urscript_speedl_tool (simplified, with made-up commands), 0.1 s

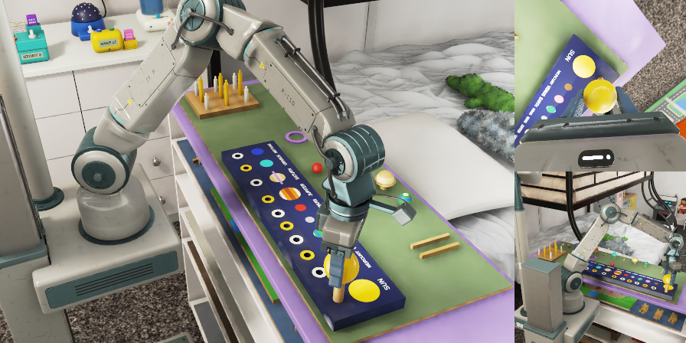R 134 643 675, 0 100 1, -38 1 -92, 56. Base. Camera 754, -1 56 83, 100 1 0

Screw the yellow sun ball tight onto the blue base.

speedl(in_tool([0.000, 0.000, 0.000, 0.00, 0.00, 0.00]), a=5)
rq_move(90)
set_base([0.000, 0.000, 0.00])
